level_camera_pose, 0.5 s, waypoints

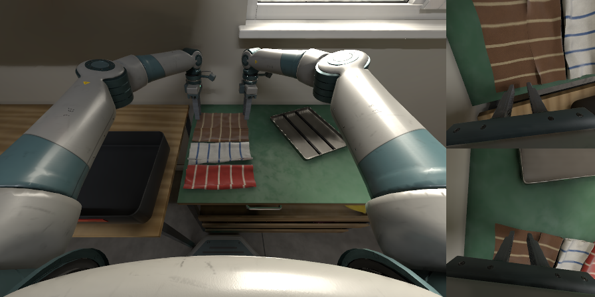R 119 509 616, 1 99 -15, 5 -15 -99, 35. L -131 509 616, -1 99 -15, -4 -15 -99, 34. Base. Head 0 52. Camera 553, 0 79 61, 100 0 0
R530627404501599485505485401035 L467627404499599485496485401034 B500500500 E500500

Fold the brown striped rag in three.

R530632417500600501512501401035 L468632417498600501491501400034 E501500
